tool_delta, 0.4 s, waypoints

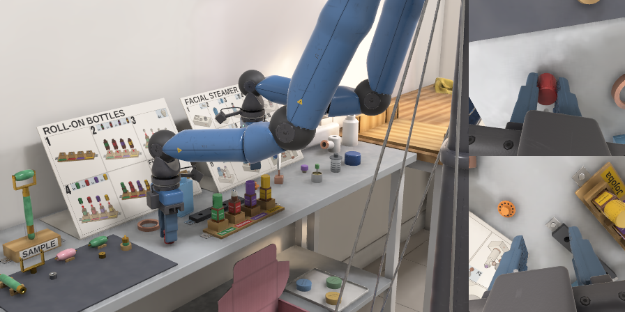R 43 571 1703, 0 100 0, 23 0 -97, 52. L -168 656 1411, 0 100 0, -47 0 88, 23. Base. Camera 681, 0 31 95, 100 1 0

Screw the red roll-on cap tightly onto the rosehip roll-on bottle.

L481502445500500471477 B500500500
